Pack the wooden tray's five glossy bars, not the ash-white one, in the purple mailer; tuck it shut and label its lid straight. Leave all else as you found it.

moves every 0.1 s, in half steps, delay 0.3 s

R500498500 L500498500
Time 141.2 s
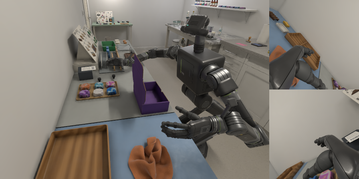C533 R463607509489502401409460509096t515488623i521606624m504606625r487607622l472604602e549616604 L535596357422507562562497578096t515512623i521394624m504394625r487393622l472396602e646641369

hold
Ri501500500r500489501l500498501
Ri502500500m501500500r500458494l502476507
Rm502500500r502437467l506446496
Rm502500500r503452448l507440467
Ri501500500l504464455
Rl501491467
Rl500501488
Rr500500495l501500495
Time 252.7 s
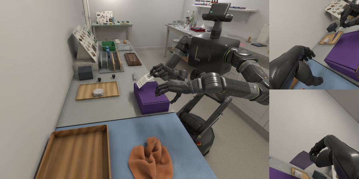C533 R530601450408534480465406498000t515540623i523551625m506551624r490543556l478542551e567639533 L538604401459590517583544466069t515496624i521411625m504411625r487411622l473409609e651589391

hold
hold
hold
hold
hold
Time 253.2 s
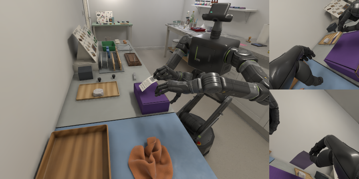C533 R532601447408534480465406498000t515540623i523551625m506551624r490543556l478542551e566636530 L538604401459590517583544466069t515496624i521411625m504411625r487411622l473409609e651589391

R499498506
hold
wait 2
R501504502500502500500e496496499 L492498515500506500500
R503510503502504500500e492492498 L480498530500512500500
R505520503504504501500e490488500 L463498553500522498500
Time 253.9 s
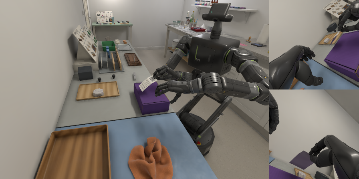C533 R531601447408534480465406498000t515540623i523551625m506551624r490543556l478542551e566636530 L538604401459590517583544466069t515496624i521411625m504411625r487411622l473409609e651589391

R507526504504506501500t499512496m499493496e494494499 L449496568500526500500
R508530502504506501500e497494495 L444498581500528500500
R510532502504506499500e501498494 L447500584500526500500
R512526503505504497500e501498496 L451500585500522500500
R514524503503502495500e501500496 L453502585500518502500
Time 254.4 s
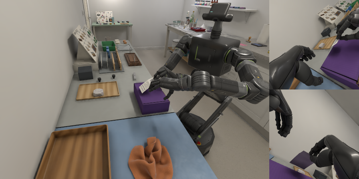C533 R533607448407534484466406497000t514540624i523550625m505551624r490543556l478542551e564635530 L528605414463590524576544452069t515496624i521411625m504411625r487411622l473409609e637590395

R512520503501502494500e499498498 L453504587500516502500
R512520503502500492500e499496498 L453506585500516502500
R509518504502500492500e497494497 L453506585501516502500
R509516504502500490500e497496497 L456508580502514500500
R507516504500500490500e500500498 L467516562500510500500
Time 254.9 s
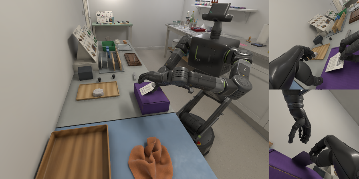C533 R535613448408538487462408495000t514540624i523550625m505551624r490543556l478542551e564634529 L516606434467590530567544440069t515496624i521411625m504411625r487411622l473409609e621590405

R507514504501500488500 L478524540500508502500
R505512503502500490500 L488530518
R506506501501500494500e495494497 L494532507
L500526502
L500518502
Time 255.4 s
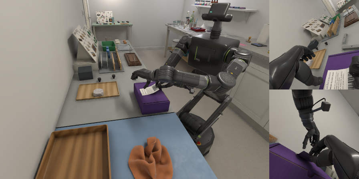C533 R537618448412546488454411494000t514540624i523550625m505551624r490543556l478542551e565635529 L508611447469589534561545435069t515496624i521411625m504411625r487411622l473409609e611592414

L501508502
L501502502
hold
hold
hold
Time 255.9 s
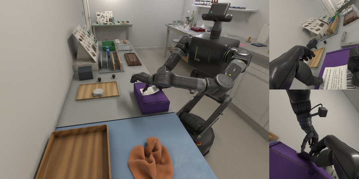C533 R537619448412547488454412494000t514540624i523550625m505551624r490543556l478542551e564633529 L508616447469589534561546435069t515496624i521411625m504411625r487411622l473409609e611595414

hold
R504498501 L501496502
hold
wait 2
R502496500t500507498i499496498m500497498 L501500502
Rt500501500i500499500m500499500 L501506502
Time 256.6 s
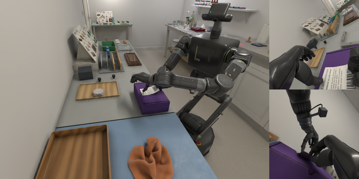C533 R537619448412547488454412494000t514540624i523550625m505551624r490543556l478542551e564634529 L508616447469589533561546435069t515496624i521411625m504411625r487411622l473409609e611595414

Rt500499500i500501500m500501500 L501512502
Rt500498500i500502500m500502500 L501512502
Rt500498500i500503500m500503500 L501508502498500500500
R500496500500498498500t501497500i500503500m500503500 L504502501
R500498502501500494500t501494500i500508500m500506501r500498503l501498502e494494499 L510492502
R500498502502500492500t502493500m501505501r500497504l500499502e491488496 L516482502e514490485
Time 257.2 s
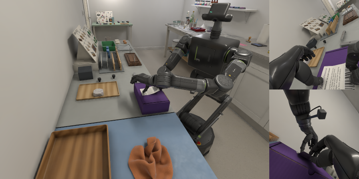C533 R537619448413547488454412494000t513538624i523552625m505553624r490543556l478542551e564633528 L508618447469589533561546435069t515495624i521411625m504411625r487411622l473409609e611596414

R500498502502500490500m501504501r500498507l500499504e489486495 L528480503e524492475
R500496502503500488500t501496500l500499503e489486495 L538486503e534498469
R499498504503500486500t501498500m500501500r500500504l501498504 L544494504
R498496501501500486500m500501500l501499504e489486493 L540498503
R498496501501500488500t500501500r500500502l501499503 L528506503
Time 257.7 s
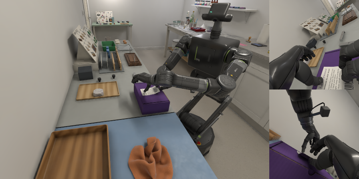C533 R537619448415552488449415492014t515530624i523560625m506560625r490540562l478541555e562631528 L512616447469589533561545435069t515495624i521411625m504411625r487411622l473409609e616595410

R498496501501500488500e487482493 L516514504
R500498502503500488500i501500500r500500501e489482493 L509516504
R500498502503500488500t500502500e489480495 L505514505
R503498503503500488500
R507496504502500490500e493486494 L503506505
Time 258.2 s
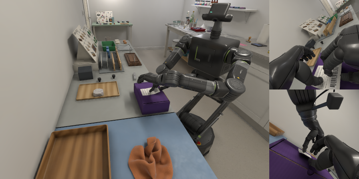C533 R537619448422562489439422490016t515530624i523560625m506561625r490540566l479539559e559627526 L519618448469589533561545435069t514495624i521411625m504411625r487411622l473409609e622597406

R511496505500500492500e492486492 Lt501501500
R515496506500500492500t500501500e492486492
R518496504502500492500e496488493 Lt501502500
R515496506502500492500t500502500e497490493
R511498505501500494500t500501500e503500495 Lt502502500
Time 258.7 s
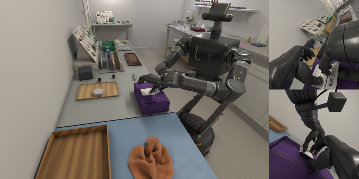C533 R538620448427568490433427489014t515531624i524560625m506561625r490540566l479539559e558624525 L519618448469590532561545434067t514494624i521411625m504411625r487411622l473409609e622597406

R509500504501500494500e509508498
R505500503 Lt502503500
hold
hold
hold
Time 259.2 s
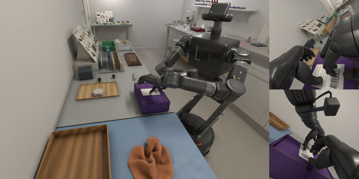C533 R541620449431572491429431488013t516533624i524560625m506561625r490540566l479539559e558624524 L519619448469589532561545434068t515494624i521411625m504411625r487411622l473409609e622597406

Lt502503500
hold
R499498504 Lt502504500
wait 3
R507496504499500504500e506508499 L501498502
R517494508498500510500e512516501 L500494502t503504500
R526494510496500516500e518524502 L497488503
R534496514496500518500e521526505 L490482506
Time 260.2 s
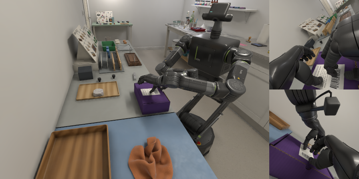C533 R541620449431572492429431488013t516533624i524560625m506561625r490540566l479539559e559625524 L519619448469589533561545434068t515495624i521411625m504411625r487411622l473409609e622597406

R535500517496498516500e518528510 L476482513t499499500
R536504521495496513500e515526516 L463486518t498497500
R532512522495494511500e511526521 L454492520t498497500
R527520523495494511500e516532526 L454496520
R518538521497496512500e526546537 L467500517
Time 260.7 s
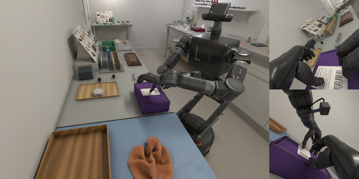C533 R549619452422562488439421490013t516533624i524560625m506561625r490540566l479539559e563631526 L515616449469589533561545435071t516497624i521411625m504411625r487411622l473409609e618595409

R508552520497498514500e536556546 L481504510
R500554516497500514500e538552546 L490508506
R497548514497500512500e533542541 L493510504
R492532506498500508500e525526526 L497512503
R489518504e517516516 L503512503
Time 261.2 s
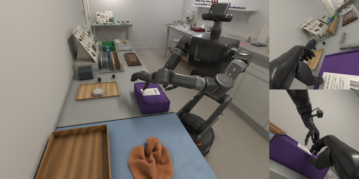C533 R552627456417554484447416490013t516533624i524560625m506561625r490540566l479539559e570642535 L507616452469589533561545435069t515495624i521411625m504411625r487411622l473409609e611594415

R492506500e512512509 L513510505
R496502501e513510505 L523510506
L533508508
R500498502 L539508509t503504500
L543506510t503506500
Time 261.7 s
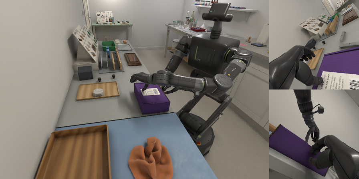C533 R550633457415550484451413491013t516533624i524560625m506561625r490540566l479539559e574646539 L508619453469589533561545435066t513493624i521411625m504411625r487411622l473409609e612596414

L543506510
L541506510t504508500
L541506510t503509500
L541506510t503509500
L543508510t503508500
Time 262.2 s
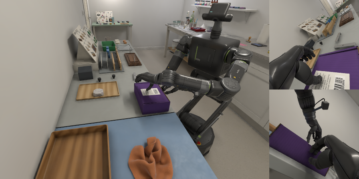C533 R550634457415550484451413491013t516533624i524560625m506561625r490540566l479539559e575647540 L517619454469589532561545434064t514491624i521411625m504411625r487411622l473409609e620598407

L543508510t503508500e534502477
L541508510
R501498502 L539504509t503509499
R505498503 L533496508
R512496503e512506501 L523482507
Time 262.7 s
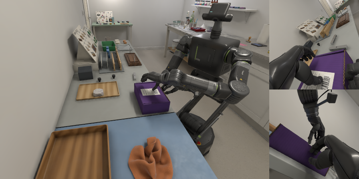C533 R550634457415550484451413491013t516533624i524560625m506561625r490540566l479539559e575647540 L526619456469589532561545434067t515493625i521411625m504411625r487411622l473409609e628598402

R517494506e520512503 L514464503
R517492516500498500500e523516516 L513452489502496500500t499498500
R514490528500494500500e512516529 L518454469500492500500t498494500
R510490544500488498500e494512550 L531454439500488500500
R507488555500484498500e478508567 L540456417499484498500
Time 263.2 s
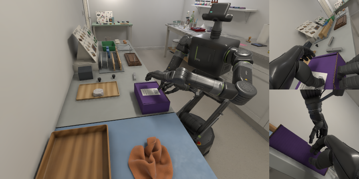C533 R552633457415550484451414491013t516533624i524560625m506561625r490540566l479539559e578649541 L532615457469589533561545435075t517502624i521411625m504411625r487411622l473409609e632595399

R508488563500482498500e474504576 L545456404500480498500
R507488565500482498500e473500580 L547458404498480500500
R505488565500482498500e472494582 L547460404498480500500
R504488561500482498500 L544460410499480498500
R502490552500486498500 L537466422500482498500
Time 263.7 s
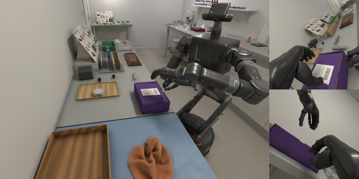C533 R555631469418552474451414484013t516533624i524560625m506561625r490540566l479539559e574650556 L540604439466590528569545443069t516496624i521411625m504411625r487411622l473409609e647589392

R503492540500490498500 L528474443500488500500
R501494523500494500500 L515486471498494500500
hold
hold
R500500502
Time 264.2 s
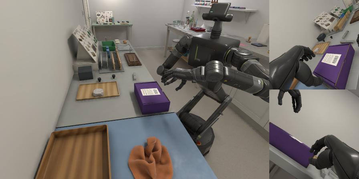C533 R556629481423553464452415478013t516533624i524560625m506561625r490540566l479539559e569648571 L550596419462590523577544454069t516496624i521411625m504411625r487411622l473409609e659586389

hold
hold
hold
L499498504
hold
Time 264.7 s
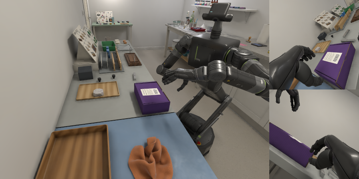C533 R555629481423553464452415477013t516533624i524560625m506561625r490540566l479539559e569648571 L550596418463590522577543453069t516496624i521411625m504411625r487411622l473409609e659586389

hold
hold
hold
hold
hold
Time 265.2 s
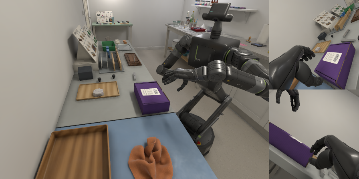C533 R555629481423553464452415477013t516533624i524560625m506561625r490540566l479539559e569648571 L550597419463590522577543453069t516496624i521411625m504411625r487411622l473409609e658586389

hold
hold
L501496504
done
